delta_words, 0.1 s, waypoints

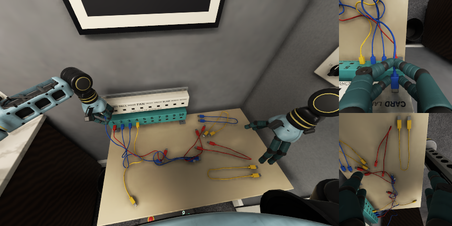R 326 427 212, -26 97 0, -2 0 -100, 112, tips 18 -66 131, 19 66 131, -19 66 131, -19 -66 131. L -299 470 351, 0 100 3, -99 0 -14, 0, tips 18 2 131, 19 -8 131, -19 -14 130, -19 11 130. Base. Camera 1449, 0 77 63, 100 0 0

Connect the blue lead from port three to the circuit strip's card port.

R away 1 tipaway 0t500500500i500500500m500500500r500500500 L left 2 away 13 tipaway 1 ccw 1t500473480i500540468m500537475r500464474 B500500500
